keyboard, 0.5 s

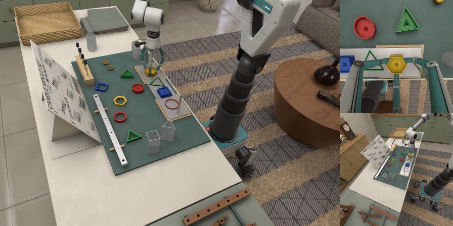R -13 841 1085, 0 100 0, 8 0 100, 49, tips 0 -30 199, 27 16 199, -27 16 199. Base. Camera 1664, 7 73 68, 99 -10 0

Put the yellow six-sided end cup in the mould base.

> d1 f2 z2 thumb 0 -18 4 index 22 14 6 middle -23 14 6
